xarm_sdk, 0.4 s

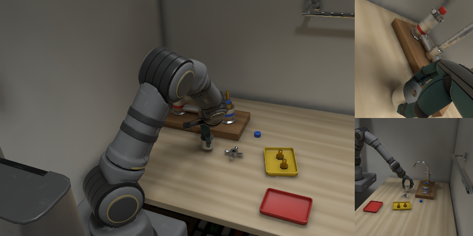R 516 -12 45, 0 0 -100, 87 50 0, 37, tips 12 13 104, 18 62 105, 4 63 105. Base. Camera -385 -404 763, 74 40 -54, 43 -90 -8
arm.set_servo_cartesian([516.5, -12.1, 45.2, 179.8, 0.1, 119.9])
arm.set_gripper_position(387)
arm.move_thumb(11.5, 13.3, 104.4)
arm.move_index(18.2, 61.8, 105.4)
arm.move_middle(3.6, 63.3, 105.1)
base.move(0.0, 0.0, 0.0)

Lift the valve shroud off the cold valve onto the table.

arm.set_servo_cartesian([516.4, -11.8, 23.9, 179.9, 0.1, 119.9])
arm.set_gripper_position(227)
arm.move_thumb(13.6, 24.3, 103.4)
arm.move_index(17.7, 54.3, 104.1)
arm.move_middle(3.9, 59.8, 104.1)
base.move(-0.1, -0.1, 0.0)
